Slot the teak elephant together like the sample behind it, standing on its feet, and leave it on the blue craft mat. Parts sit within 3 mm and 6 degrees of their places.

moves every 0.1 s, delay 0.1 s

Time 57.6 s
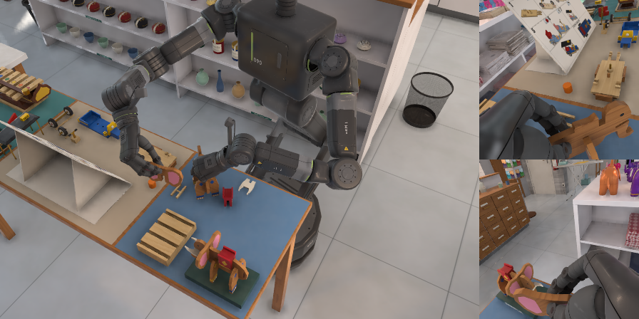C548 R445718441568571481472500404004t515536625i524555626m507556625r490542556l478541551e423712548 L469764472489592537597503522004t516463624i524444625m507444626r490457556l478458551e574741449

R521500552500481499500
R521500553500481500500
R521500552500481500500
R521502552500481499500
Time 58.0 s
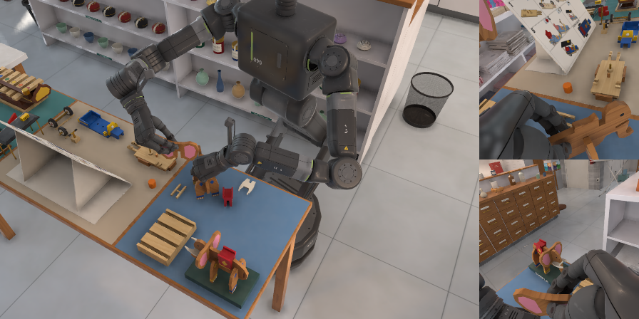C548 R453718463570571498497500400004t515536625i524555626m507556625r490542556l478541551e419717560 L469764472489592537597503522004t516463624i524444625m507444626r490457556l478458551e574740449

R521506552500481499500
R519517546500483499500
R515533535500487500500
R511544523500491499500
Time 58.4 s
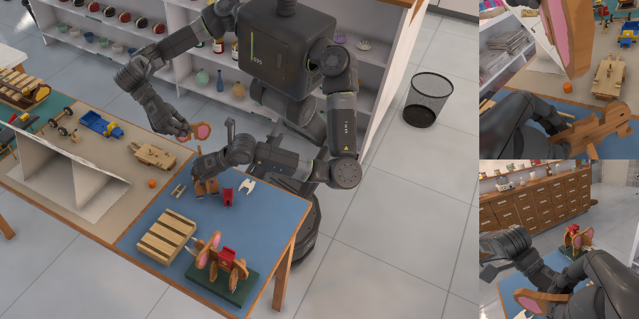C548 R460725481569571513519500402004t515536625i524555626m507556625r490542556l478541551e419724570 L469764472489592537597503522004t516463624i524444625m507444626r490457556l478458551e574740449

R506544514500495499500e506519516
R504537507500497500500
R501528503
R501517501
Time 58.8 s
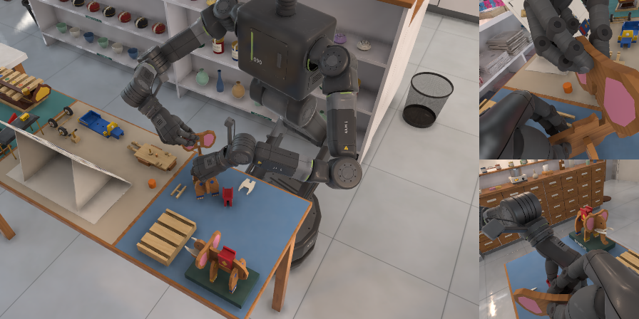C548 R462741485569571517524500403004t515536625i524555626m507556625r490542556l478541551e421730575 L469764472489592537597503522004t516463624i524444625m507444626r490457556l478458551e574740449

R501507501
hold
R500499500
R500499500
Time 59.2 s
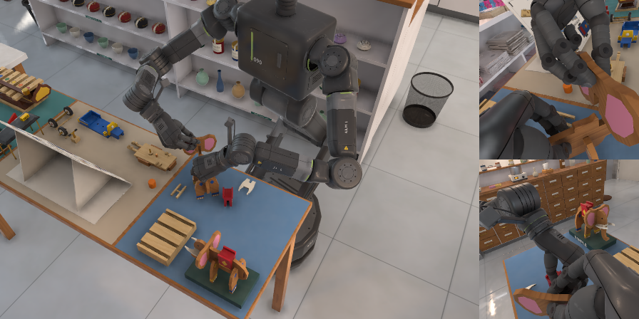C548 R462743485569571517524500403004t515536625i524555626m507556625r490542556l478541551e421731575 L469764472489592537597503522004t516463624i524444625m507444626r490457556l478458551e574740449

hold
R500501501502502499500
R500504500503504497500
R500506500503505497500
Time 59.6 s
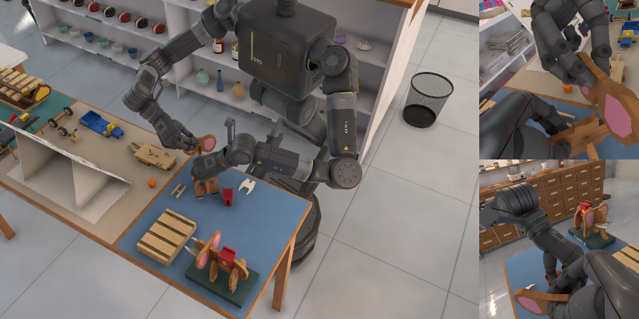C548 R462744485570569517522502402004t515536625i524555626m507556625r490542556l478541551e421732576 L469764472489592537597503522004t516463624i524444625m507444626r490457556l478458551e574740449

R500505501
R500505501
R501505501
R501505500
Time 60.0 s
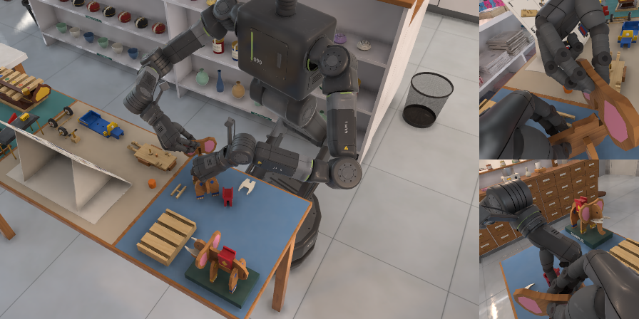C548 R462746485572568516519502402004t515536625i524555626m507556625r490542556l478541551e422733577 L469764472489592537597503522004t516463624i524444625m507444626r490457556l478458551e574740449

R501504500500500501500
R501505500
R501506501
R501506501
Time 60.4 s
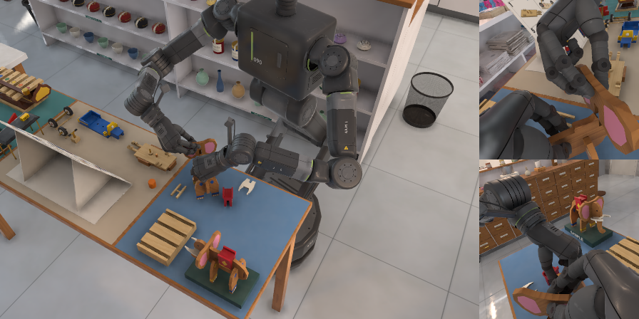C548 R462748485571569516519503402004t515536625i524555626m507556625r490542556l478541551e422734577 L469764472489592537597503522004t516463624i524444625m507444626r490457556l478458551e574740449

R501506501
R501506501500500501500
R501506501
R501506501
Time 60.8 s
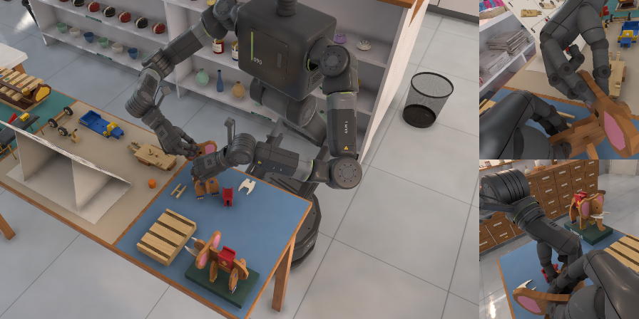C548 R462751485571569516519503402004t515536625i524555626m507556625r490542556l478541551e423734577 L469764472489592537597503522004t516463624i524444625m507444626r490457556l478458551e574740449

R500506500
R501505500
R501505500
R501506501t503519493i498490496m499493497r500501500l500501499
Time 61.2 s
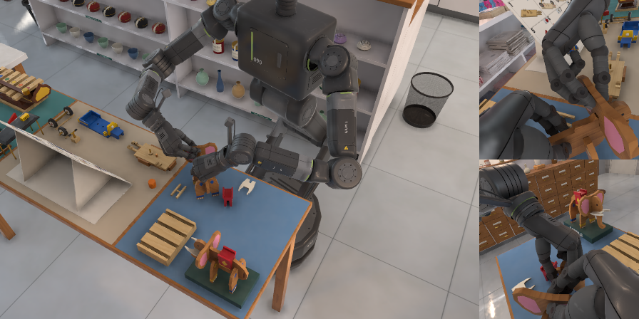C548 R462753485571569516519503402004t515536625i524555626m507556625r490542556l478541551e423735577 L469764472489592537597503522004t516463624i524444625m507444626r490457556l478458551e574740449

R500506501
R500506501
R501505500
R501506501
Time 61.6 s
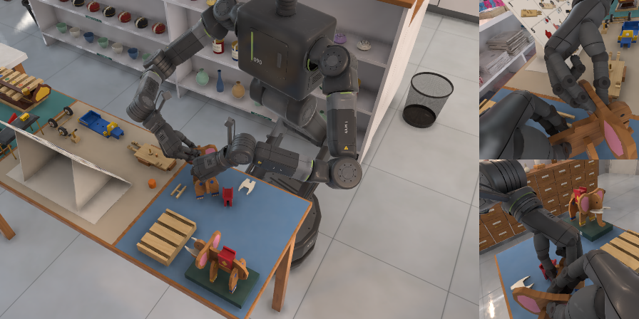C548 R462755485571569515519503402003t516537624i524555626m506556625r490543556l478542551e424736578 L469764472489592537597503522004t516463624i524444625m507444626r490457556l478458551e574740449

R501507501
R501507501
R500499500500500500500 L500499500500500500500
R502499500
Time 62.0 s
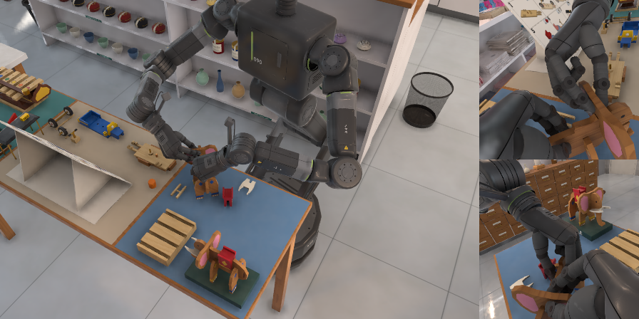C548 R461755485571569515519503402003t518537624i525555626m506556625r490543556l478542551e424736578 L469764472489592536598503522004t515463624i524444625m507444626r490457556l478458551e574740449

R502499500
Rt500518494
hold
hold
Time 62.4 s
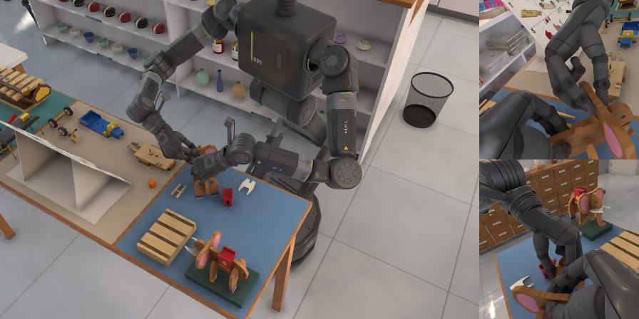C548 R462755485571569515519502402003t517537625i524555626m506556625r490543556l478542551e424736578 L469764472489592536598503522004t515463624i524444625m507444626r490457556l478458551e574740449

hold
R502500501t500517494i498490496
Rt500508498i499495499m500497499
R503501501t500499500i499500500m500501500
